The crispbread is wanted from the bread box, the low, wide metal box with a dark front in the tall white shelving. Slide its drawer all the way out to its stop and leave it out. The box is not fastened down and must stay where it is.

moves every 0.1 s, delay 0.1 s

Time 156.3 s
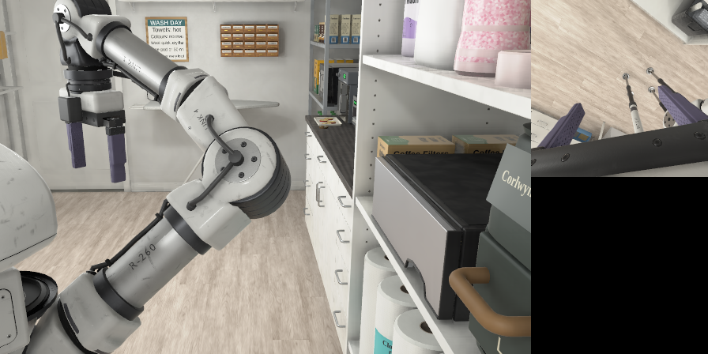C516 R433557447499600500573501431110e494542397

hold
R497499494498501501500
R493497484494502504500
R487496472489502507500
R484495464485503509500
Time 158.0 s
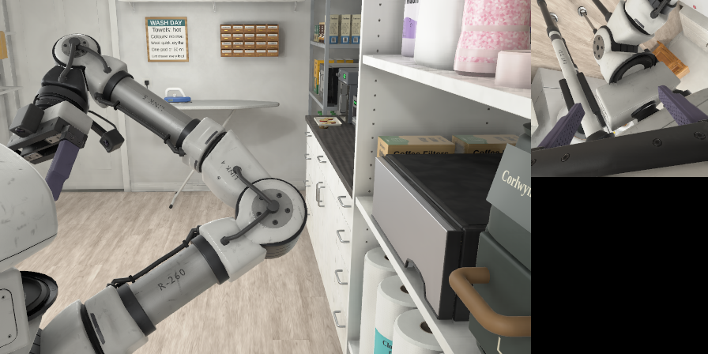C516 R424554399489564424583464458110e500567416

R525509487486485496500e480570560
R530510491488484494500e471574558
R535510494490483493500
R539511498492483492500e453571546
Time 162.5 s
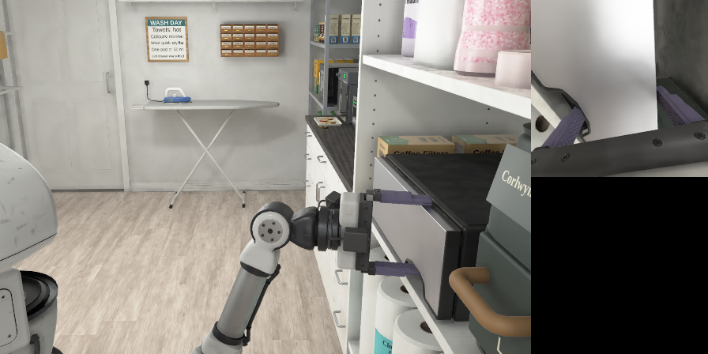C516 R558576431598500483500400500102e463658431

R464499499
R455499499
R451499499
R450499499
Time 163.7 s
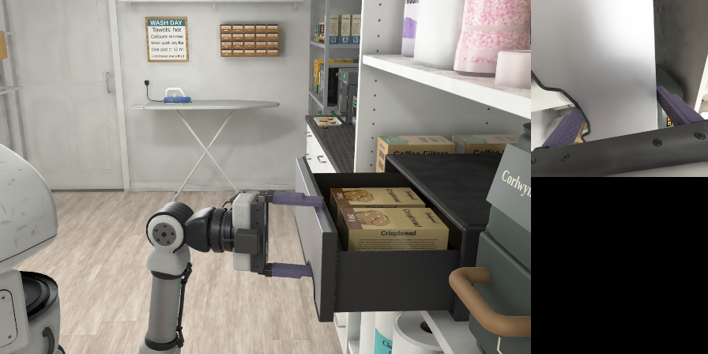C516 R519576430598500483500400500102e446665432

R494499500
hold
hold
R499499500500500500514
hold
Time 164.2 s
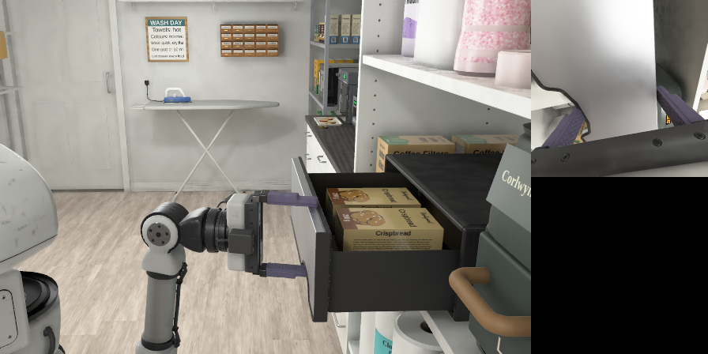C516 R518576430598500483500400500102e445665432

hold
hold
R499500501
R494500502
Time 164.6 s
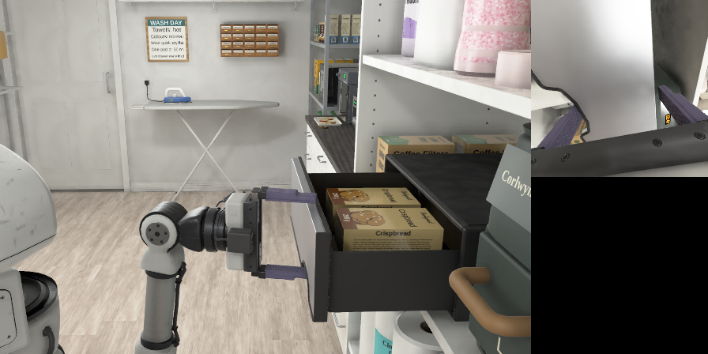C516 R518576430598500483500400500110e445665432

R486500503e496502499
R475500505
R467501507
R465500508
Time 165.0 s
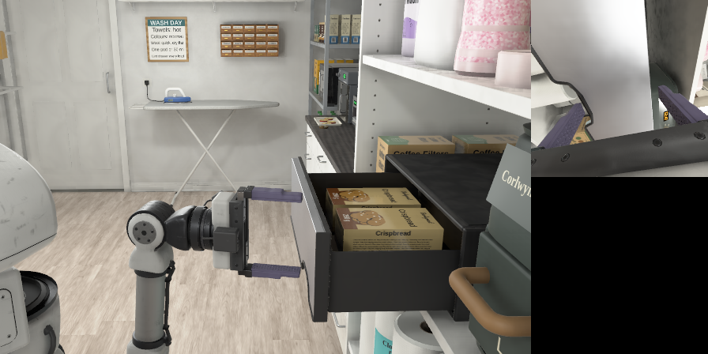C516 R511576431599500483500400500110e443665432

R468500507
R477500505
R486500503
R494500501
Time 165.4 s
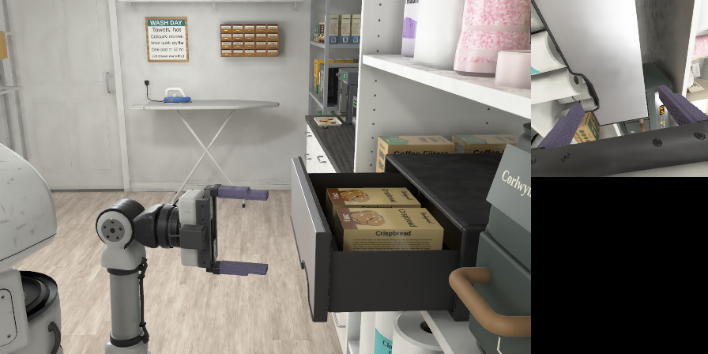C516 R499576434598500483500400500110e436666433

hold
hold
R500500501
hold
hold
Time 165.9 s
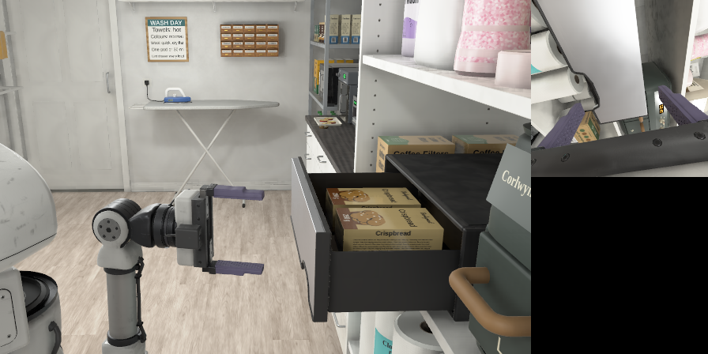C516 R498576434598500483500400500110e436666433

hold
hold
hold
hold
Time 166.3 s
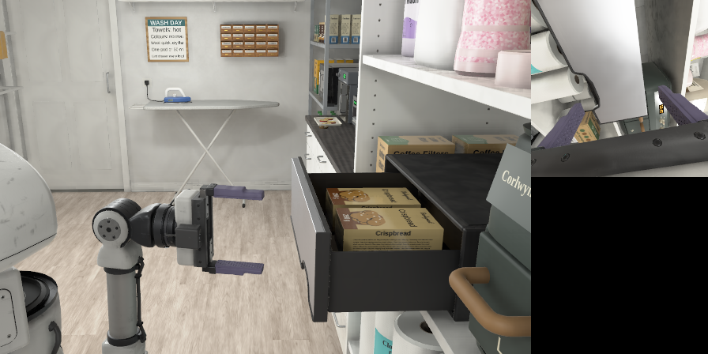C516 R498576434598500483500400500110e436666433

hold
hold
hold
hold
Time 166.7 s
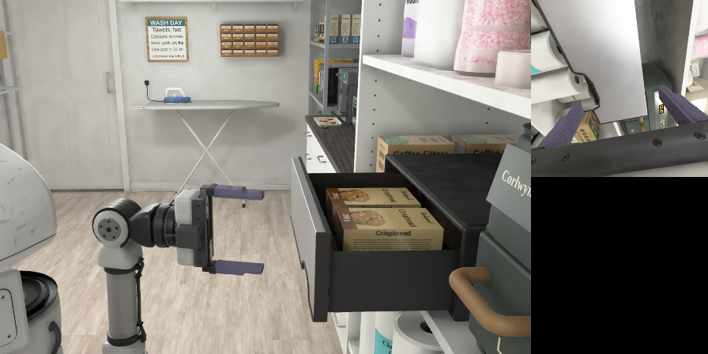C516 R498576434598500483500400500110e436666433

done
